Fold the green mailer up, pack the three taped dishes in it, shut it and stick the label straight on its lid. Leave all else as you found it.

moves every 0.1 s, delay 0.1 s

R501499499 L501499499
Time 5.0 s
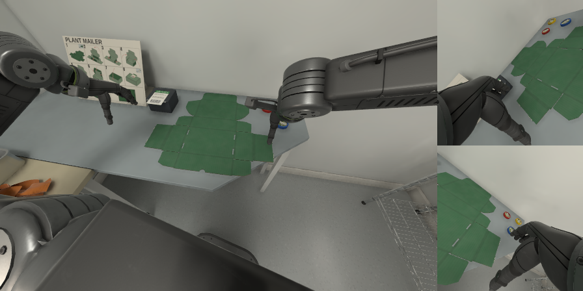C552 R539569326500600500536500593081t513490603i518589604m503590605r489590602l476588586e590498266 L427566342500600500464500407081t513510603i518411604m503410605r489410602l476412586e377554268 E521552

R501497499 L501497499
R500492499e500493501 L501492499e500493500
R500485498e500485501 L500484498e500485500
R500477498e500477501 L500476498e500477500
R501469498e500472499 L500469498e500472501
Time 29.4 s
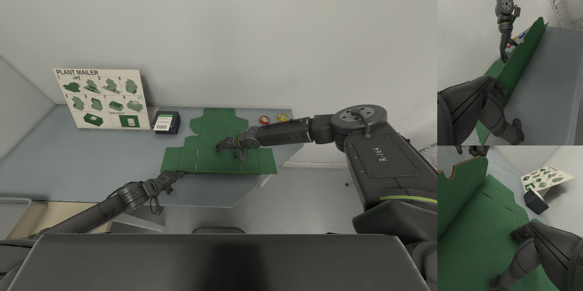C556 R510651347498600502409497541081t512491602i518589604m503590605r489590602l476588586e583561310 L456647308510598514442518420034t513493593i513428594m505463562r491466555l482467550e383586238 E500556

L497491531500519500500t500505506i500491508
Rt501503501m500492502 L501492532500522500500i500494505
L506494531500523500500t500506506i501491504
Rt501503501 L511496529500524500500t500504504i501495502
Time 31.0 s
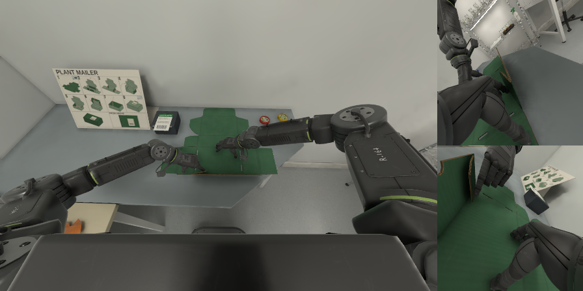C556 R510651347498600502409497541081t513491603i518589604m504590605r489590602l476588586e583561310 L472648322506600500400506498056t513509604i512416605m505463562r491466555l482467550e394586277 E500556

L473483537501489493500t500488487i501510486
L471484546501486492500t501490495i501502500
L475490554501483493500t500488497i501509499m500500498r500500498l500500498
L478497560502481494500t501481496i502518495m500500497l501500498
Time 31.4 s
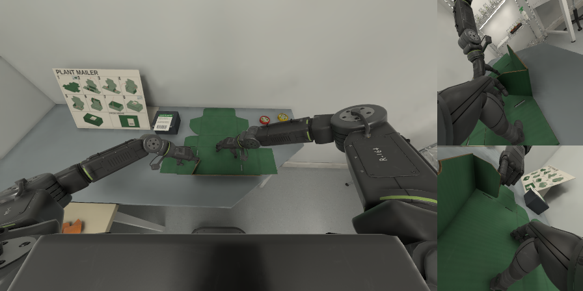C556 R510651347498600502409497541081t513491603i518589604m503590605r489590602l476588586e583561310 L465643334513599502402513487033t513491596i513429598m505463562r491466555l482467550e392584277 E500556

Rt501503501 L482503563502480495500t501478493i503523489r500500497
L485506562502480495500t499508497i499492497m500500502r500500502l500500501
L490510556502483497500t500510499i499491500m500500502r500500502e523507521
L495513548501487498500t499514499i498485501
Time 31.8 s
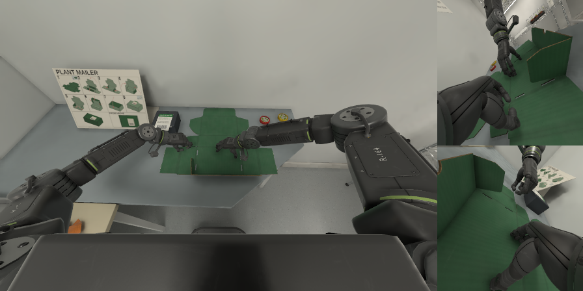C556 R510651347498600502409497541081t513490603i518589604m503589605r489590602l476588586e583561309 L459644353518598506408519467015t513480592i514441591m505464561r492466554l482467549e398587283 E500556

L498516542501490499500t499508499i499492500m500500501
L501518536501492500500t499505500
L502521524
L504522513
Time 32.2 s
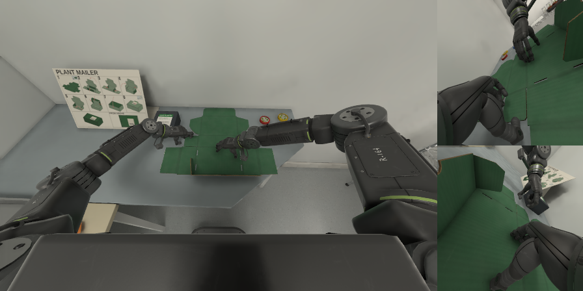C556 R510651347498600502409497541081t513491603i518589604m503589605r489590602l476588586e583561309 L458648365520598508412521458031t512490591i513431591m505463562r492466555l482467550e405589288 E500556

L508517505
L512509502
L511497501501499499500
L507489500502499497500
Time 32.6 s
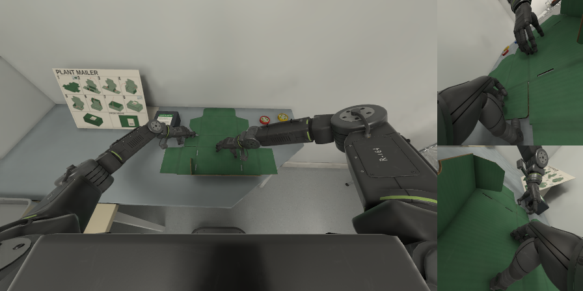C556 R510651347498600502409497541081t513491603i518589604m503590605r489590602l476588586e583561309 L460653368519598509413521456032t512491591i513430591m505463562r492466555l482467550e410591290 E500556

L507480500502500495500
L509472500503500494500t502498499
Rm499494503 L515468500503500494500
L517468500503500494500t503496498
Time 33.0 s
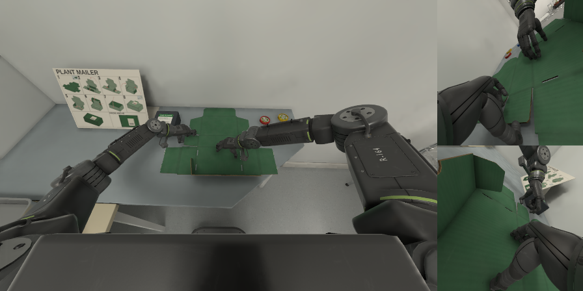C556 R510651347498600502409497541081t513490603i518589604m503589605r489590602l476588586e583561309 L462647368523597512414526456035t510494592i513430591m505463563r492466555l482467550e408590289 E500556

L510473500t504496498
Rt502503500 L498484500t504496499e490493498
L485505500t503497499
Rt502503501m499494502 L477525500t500501500
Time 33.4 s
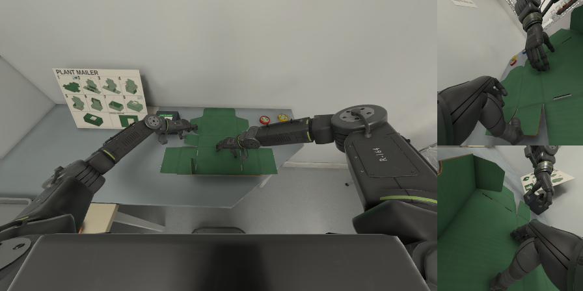C556 R510651347497600502409497541081t513491603i518589604m503590606r489590602l476588586e583561309 L465639369527595514415530457031t514490591i513430591m505463563r492466555l482467550e405589288 E500556

L481538500t499502500
L491540500500500499500t498502501
L504530499501500498500
L512515499502500496500
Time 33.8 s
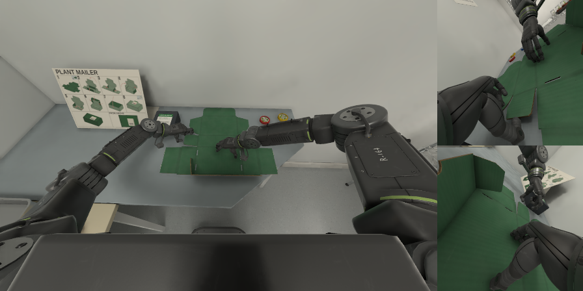C556 R510651347498600502409497541081t513491603i518589604m503589606r489590602l476588586e583561309 L459648369528595514415531457031t513490591i513430591m505463563r492466555l482467550e408592287 E500556

L512501499505500491500
Rt501503500 L508490499508500485500
Rm499494502 L506484498510500480500
L505480498511500478500
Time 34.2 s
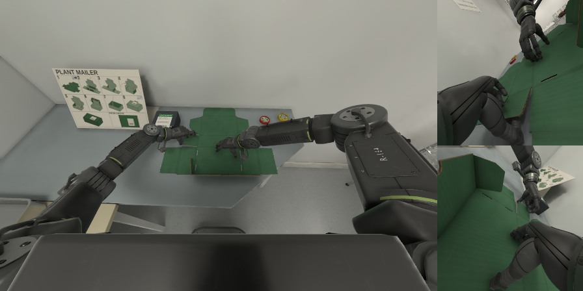C556 R510651347498600502409497541081t513491603i518589604m503590605r489590602l476588586e583561309 L462650368538590519419543459032t512491591i513430591m505463563r492466555l482467550e411597284 E500556

Rt501503501 L509477499511501479500
Rm499494502 L514475499510501482500
L524474499506502488500
L534476499503503494500e503500501
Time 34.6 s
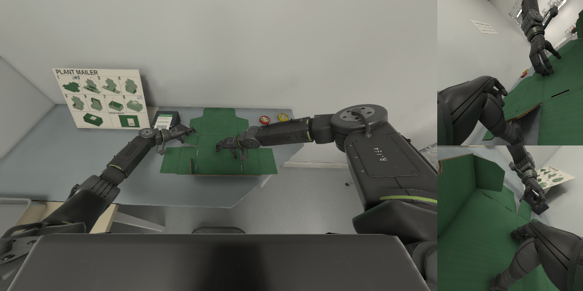C556 R510651347498600502409497541081t513491603i518589604m503589605r489590602l476588586e583561309 L466642368557577528431563466032t512491591i513430591m505463563r492466555l482467550e414601281 E500556

L543482499500504501500t500500499
L548491499497504506500
L549503500494504512500t501500499
L547514500493504516500
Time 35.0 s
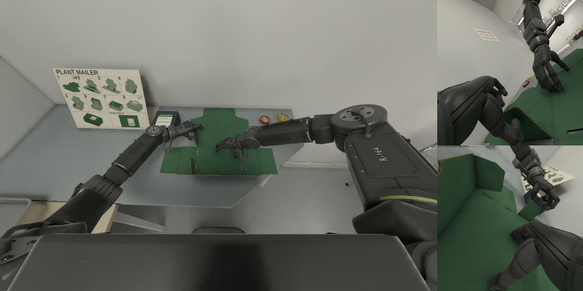C556 R510651347498600502409497541081t513491603i518589604m503589605r489590602l476588586e583561309 L477637368558577526430564468032t512491591i513430591m505463563r492466555l482467550e415600283 E500556

L541526500492504520500
L533533500492503520500
L522527501494502515500
L509514501497501508500
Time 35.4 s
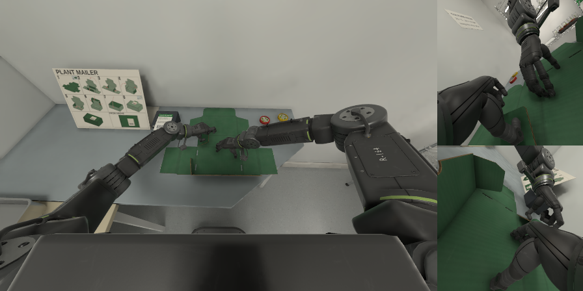C556 R510651347498600502409497541081t513491603i518589604m503590605r489590602l476588586e583561309 L490644367543589517418546467031t513491591i513430591m505463563r492466555l482467550e420597291 E500556

L491495500501500500500
L475480498503499493500t500501500
L463471496504498489500e467499481
L457468495504498489500
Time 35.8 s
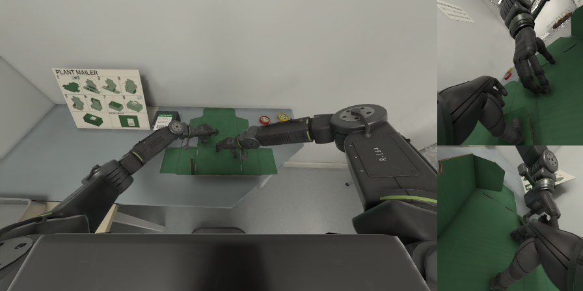C556 R510651347498600502409497541081t513491603i518589604m503590605r489590602l476588586e583561309 L488644367541590516416544467032t513491591i513430591m505463563r492466555l482467550e417596290 E500556

L453471492503498492500
L451475488501498497500
L447482482499499503500
L445489478497500508500
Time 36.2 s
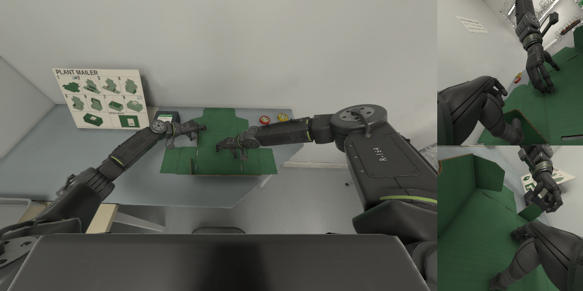C556 R510651347498600502409497541081t513491603i518589604m503590605r489590602l476588586e583561309 L476635365547586520421551467032t513491591i513430591m505463563r492466555l482467550e408595284 E500556

L444497474495501511500e459475479
L445504472494502513500
L447513469494504514500
L449519468494505513500
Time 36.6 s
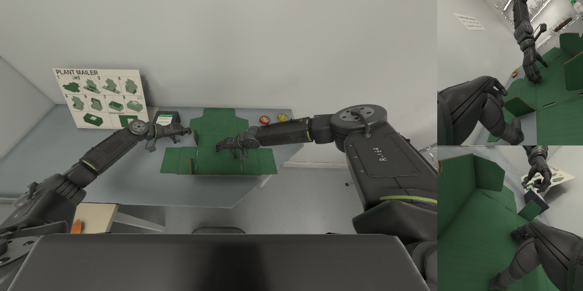C556 R510651347498600502409497541081t513491603i518589604m503590605r489590602l476588586e583561309 L456634356536592516415540465032t513491591i513430591m505463563r492466555l482467550e393586276 E500556

L451525466494506513500
L454528467495507512500
L466533473496506510500
L479534481497505507500
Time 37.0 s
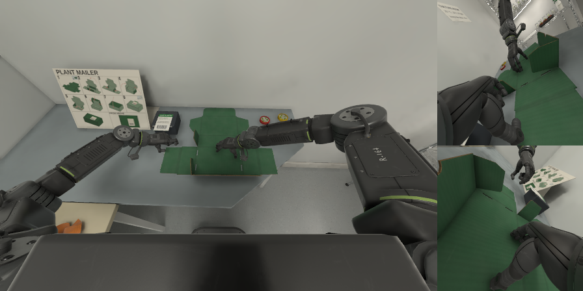C556 R510651347498600502409497541081t513491603i518589604m503590605r489590602l476588586e583561310 L440642345524597509409526469032t513491591i513430591m505463563r492466555l482467550e387583270 E500556

L490526490
Rm500495502
Rt502503500 L499507498
hold
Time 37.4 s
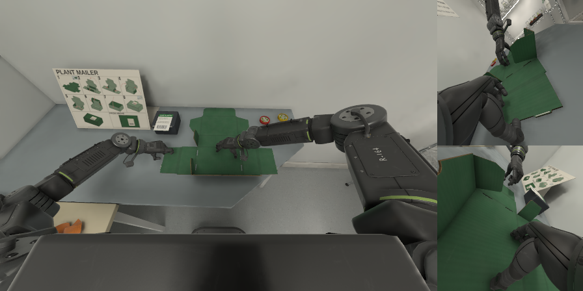C556 R510651347498600502409497541081t513491603i518589604m503590605r489590602l476588586e583561309 L436650342520598506407521472032t513491591i513430591m505463563r492466555l482467550e388585269 E500556

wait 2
Rt501502501
Rm499494503
L501499500
hold
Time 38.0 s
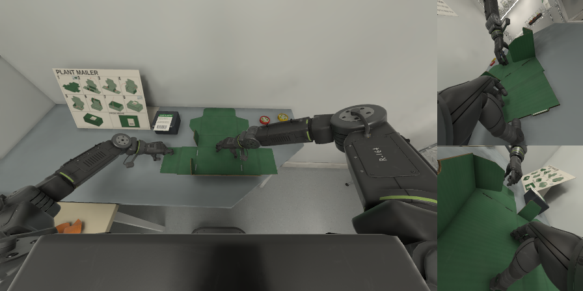C556 R510651347498600502409497541081t513491603i518589604m504589605r489590602l476588586e583561309 L436650341520598506406521472032t513491591i513430591m505463563r492466555l482467550e388585269 E500556

hold
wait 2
L501508499
Rt501503500 L503514499500499500500
L509514499
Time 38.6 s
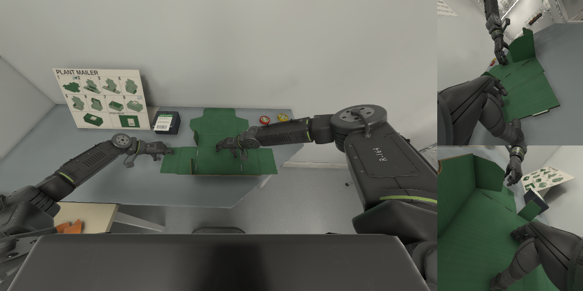C556 R510651347498600502409497541081t513491603i518589604m504590605r489590602l476588586e583561309 L436651341520598506406521471032t513491591i513430591m505463563r492466555l482467550e389586269 E500556

Rm499495502 L513508499
L511498500501500498500
L506493500501500497500e497497499
L499492500501500496500t501498500
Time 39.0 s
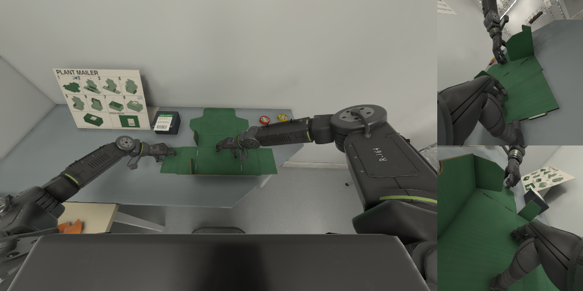C556 R510651347498600502409497541081t513491602i518589604m503590605r489590602l476588586e583561310 L439653341520598507407522471034t511493591i513430591m505463563r492466555l482467550e389587269 E500556

L492494500500500498500
L492502500499500501500t501497499
L495509500499500503500
L503509500500500501500t501500500
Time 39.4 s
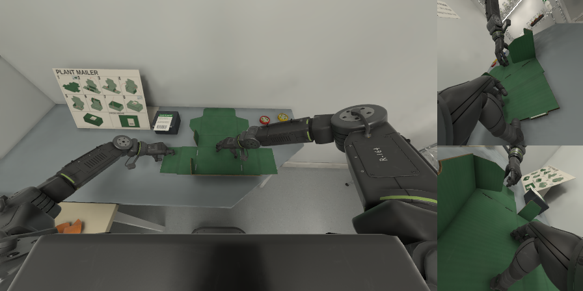C556 R510651347498600502409497541081t513491602i518589604m503590605r489590602l476588586e583561310 L437651341522597507407523471031t513491591i513430591m505463563r492466555l482467550e388586269 E500556

L509505500500500497500t500501500
L509497500501501490500
L506493499501502483500
L502489500500503478500
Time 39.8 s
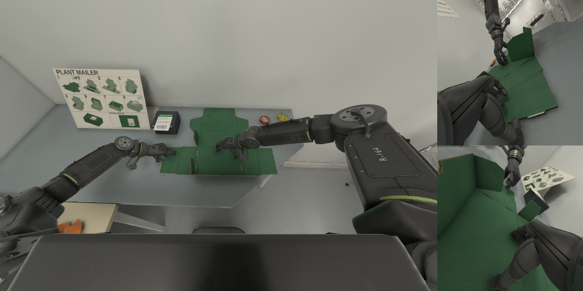C556 R510651347498600502409497541081t513491602i518589604m503590605r489590602l476588586e583561310 L439652341526596507408527472033t512492591i513430591m505463563r492466555l482467550e390588269 E500556

L501485500498504476500
L502483500496505476500
L503482500495506476500t502498500
L504478500498505476500
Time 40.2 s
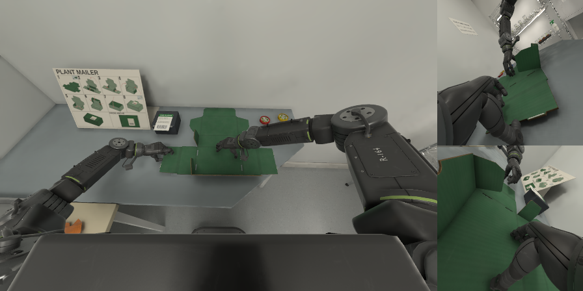C556 R511651347498600502409497541081t513491602i518589604m503590605r489590602l476588586e583561309 L439648341546589504415546474033t512493591i513430591m505463563r492466555l482467550e393591269 E500556

L506474499502503476500t502497500
L511470499504500480500e502504496
L517468499505498484500e496501490
L523467499505496490500t502497499
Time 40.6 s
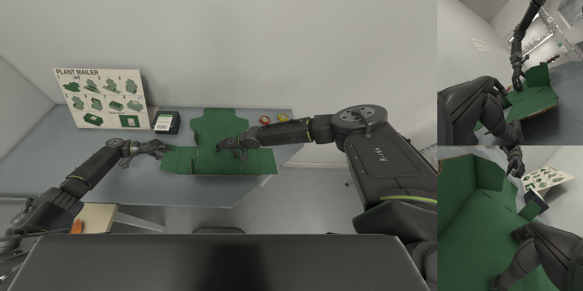C556 R511651347498600502409497541081t513491602i518589604m503589605r489590602l476588586e583561309 L440640340566575502427565477033t512492591i513430591m505463563r492466555l482467550e396593271 E500556

L528468499505494495500
L533470500506492500500
L537471500507490504500
L542474500506490508500
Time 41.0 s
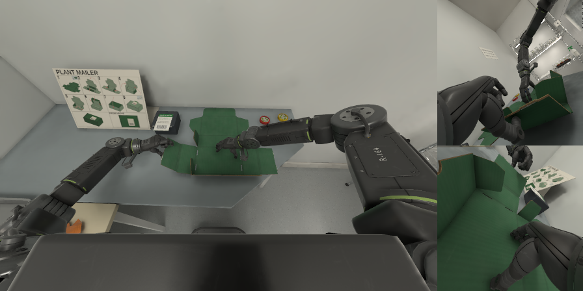C556 R510651347498600502409497541081t513491602i518589604m503590605r489590602l476588586e583561310 L449629341571570511433571477030t514489591i513430591m505463563r492466555l482467550e391592264 E500556

L545476500504491511500t500501500
L549479501501492514500t499501500e488480509
L551482501498494515500
L552487501496495517500t499501500
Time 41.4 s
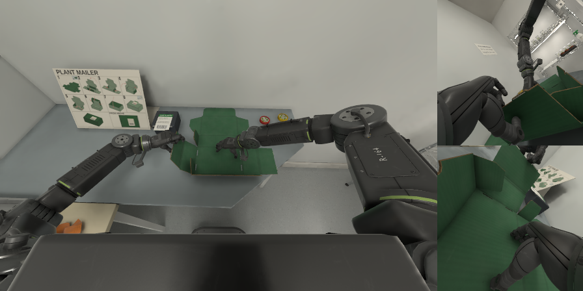C556 R510651347498600502409497541081t513491602i518589604m503590605r489590602l476588586e583561310 L461623341561577520428564474031t514490591i513430591m505463563r492466555l482467550e389589263 E500556

L553493502495496517500
L554499502494496517500
R502509498t502502501 L547504502494496515500t502499500
R502502498e501503499 L515506502
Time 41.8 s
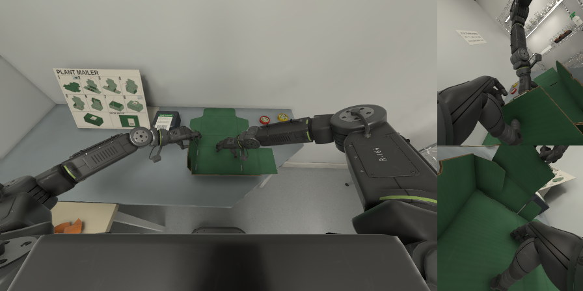C556 R510651347498600502409497541081t512492602i518589604m503590605r489590602l476588586e583561310 L479619341541589517417545466034t511492591i513430591m505462563r492466555l482467550e389578280 E500556

R503492497m500494502e510501495 L478506501498497503500t504498500
R506477495499502498500t502501500 L448506500500497498500m500503499
R510462491500503500500t500498500 L434506498501497495500
R519454482501506502500t499497500m501501499 L430506496501497495500t504498500m501503499r500500501
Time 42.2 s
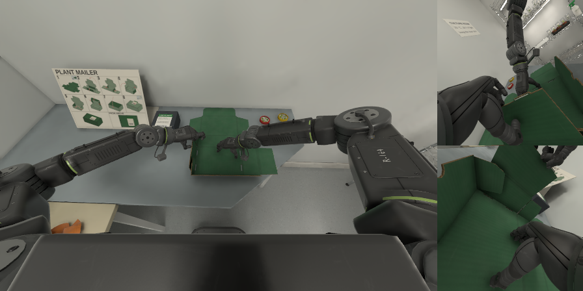C556 R511649346499600501409499541081t514493603i518589604m503586607r489590602l476588586e585561308 L475620340536592517416540464033t511492591i513430591m505462562r492466555l482467550e386575277 E500556

R529454472501508503500t499497500m500504498 L432502495501497497500t503501502i500497503
R536456466502509504500t499498500m500505498 L438497493499497502500t499507508i500492510m500501500r500500501
R540459462503510505500m500503499 L445494491497496507500t498511512i500487513m500499501
R541464461503511505500 L453492490493495513500t498515510i500488509
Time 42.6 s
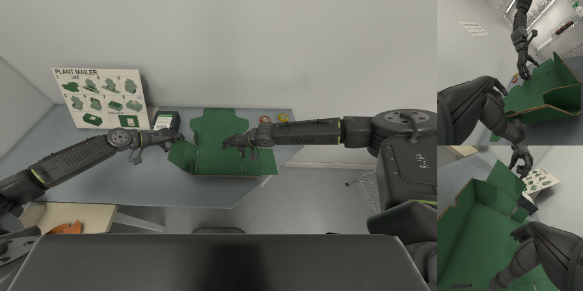C556 R520633337496600503413496549081t513489603i518589604m503589605r489590602l476588586e605556295 L452621339538591518418542460038t514495597i512423599m506465562r492466556l482467550e378570262 E500556

R542471460503512505500 L461491489491494516500t500513504i501493503
R544480459502513505500 L473492492493495514500t500507500i501496499
R546489457502514504500 L485495495t499504499
R548499456503515504500
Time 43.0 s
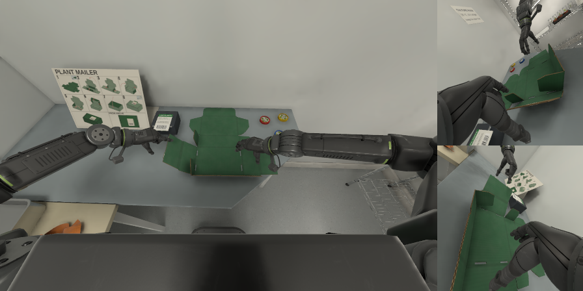C556 R532625327492599507419490558081t513489603i518589604m503589605r489590602l476588586e617555281 L441619336525596513416528454058t513509604i513413605m506464562r492466556l482467550e375563259 E500556

R549507455503516503500
R549512455503517503500
R548514455503517503500
R541513461502514503500 L500500499
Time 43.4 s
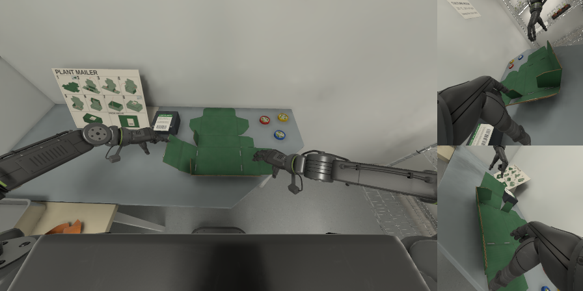C556 R547626314490599512431484571081t513489603i518589604m503589605r489590602l476588586e626555258 L439618336521597512415524452059t512511603i513414605m506464562r492466556l482467550e374562259 E500556

R533511468502511502500
R521507480
hold
hold
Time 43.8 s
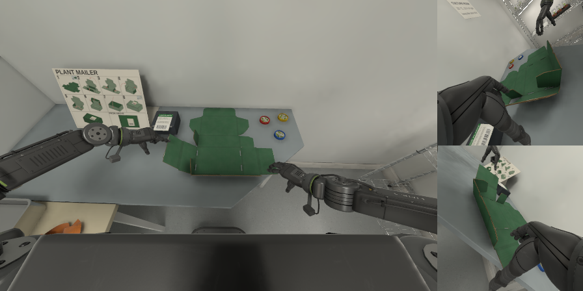C556 R559629303489598516443480580081t513489603i518589604m503589605r489590602l476588586e629549243 L439618336521597512415524452059t512511603i513414605m506464562r492466556l482467550e374562260 E500556

hold
hold
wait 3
R500500498 L500499498
L500499497
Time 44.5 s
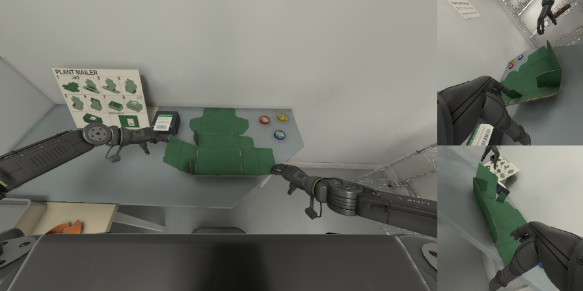C556 R559630303489598516443481580081t513489603i518589604m503589605r489590602l476588586e629549243 L439618336521597512415524452059t512511603i513414605m506464562r492466556l482467550e374562259 E500556

hold
hold
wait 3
Li501496499m499499510r500501504l501500501
Li503496499m498490527r499499521l501503511
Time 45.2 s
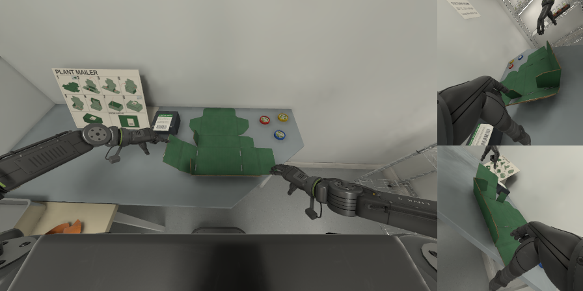C556 R559630302489598516443481580081t513489603i518589604m503589605r489590602l476588586e629549243 L439618335521597512415524452059t512511603i513414605m506464562r492466556l482467550e374561259 E500556

Li504497499m498466539r497477542l499492532
Lm499450531r498448540l494465539
Lm500463516r499449523l493447525
Lm500479502r500470505
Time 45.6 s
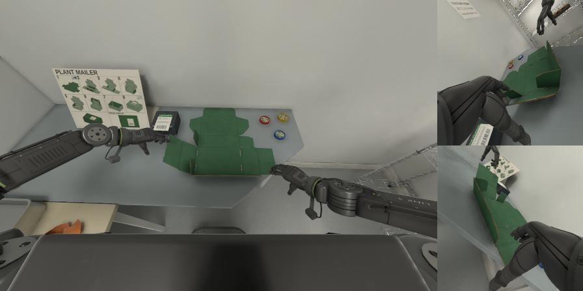C556 R559630302489598516443481580081t513489603i518589604m503589605r489590602l476588586e629549243 L439618335521597512415524452075t512511603i517411604m503434603r490446598l481459583e374561259 E500556

Lm500490499r500488499l499479495
Lr500493499l501492496
Rm500499500
Ri499500500m500487500r500493501l500499501 Lm500499500l500494497
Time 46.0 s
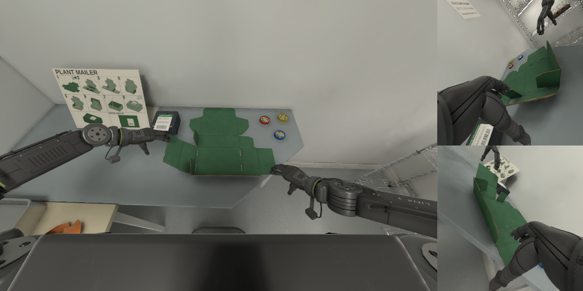C556 R559630302489598516443481580081t513489603i518589604m503589605r489590602l476588586e629549243 L439618335521597512415524452081t512511603i517411604m503411605r489413603l477418589e374561259 E500556

Ri497500500m500461488r500468497l501483506
Ri496500500m501454471r501447475l505456499
Ri496500500m502465461r502455458l506448476
Rm502485470r501478462l504465460
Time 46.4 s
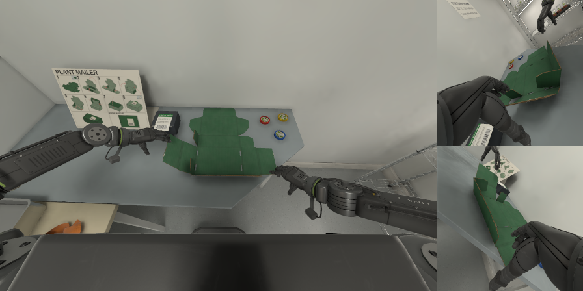C556 R559630302489598516443481580069t513489603i515589604m504552593r490556597l478567592e629549243 L439618335521597512415524452081t512511603i517411604m503410605r489410602l477412586e374561259 E500556

Rl501489469
Rm500499495l500501486
Rm500499498r500500498l500500495
Rr500500498l501500497
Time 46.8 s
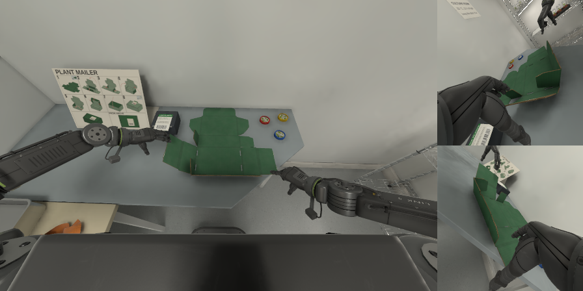C556 R559630302489598516443481580061t513489603i513588604m505537563r491534560l482533553e629549243 L439618335521597512415524452081t512511603i517411604m503410605r489410602l477412586e374561259 E500556

R498499500
R494499502501498499500r500500498
R489498505502496498500
R483498508503493498500r500500498
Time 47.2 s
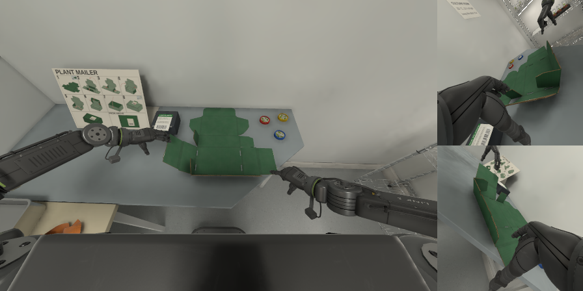C556 R559630303489598516443481580060t513489603i513588604m505536562r491534558l482533550e629549243 L439618336521597512415524452081t512511603i517411604m503410605r489410602l477412586e374561259 E500556

R477498510503491498500
R470497511504490498500e494522522
R464496512505490499500e493529521
R459494511505490500500e491536518
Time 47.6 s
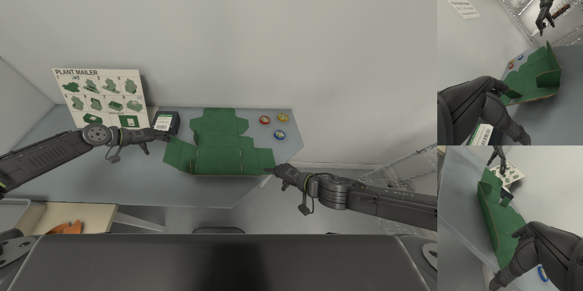C556 R551629306490598519434479573060t513489603i513588604m505536562r491534556l482533550e628556251 L439618335521597512415524452081t512511603i517411604m503410605r489410602l477412586e374561259 E500556

R457492510505491502500e488543512
R457490509505492503500e485548507
R460489508504494504500e483553498
R467488508503497505500e480555489
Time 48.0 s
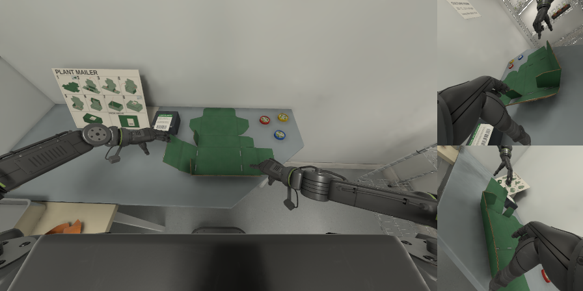C556 R537627310487597522428475564060t513489603i513588604m505536562r491534556l482533550e624570254 L439618335521597512415524452081t512511603i517411604m503410605r489410602l477412586e374561259 E500556

R477488508502499506500e478555478
R490490507501502506500e476552466
R504493505500505505500e475547456
R518498502498507503500e474540448
